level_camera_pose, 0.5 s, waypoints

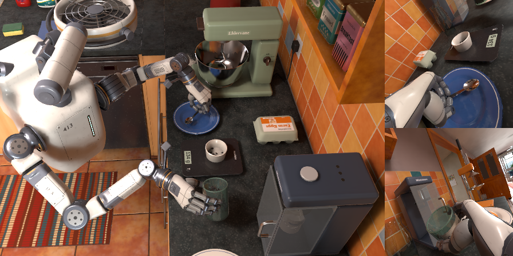R 74 974 599, 95 33 1, 15 -41 -90, 66, tips 17 6 124, 21 88 125, 4 88 125, -13 88 122, -28 83 109. L 35 1079 1053, 0 100 0, -82 0 57, 0, tips 18 -36 106, 19 -56 108, 5 -35 98, -10 -35 92, -21 -40 52. Camera 1112, 1 75 67, 100 -1 0
R519743400595533501515459410066t500500500i500500500m500500500r500500500l500500500 L509770513500600500418500557000t500500500i500500500m500500500r500500500l500500500

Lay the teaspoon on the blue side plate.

R519746392592537513518492402052t501533495i500483499m500491499r501496500 L509775513500600501418500557000t500494497i501505497m500500501r500500499l501500501
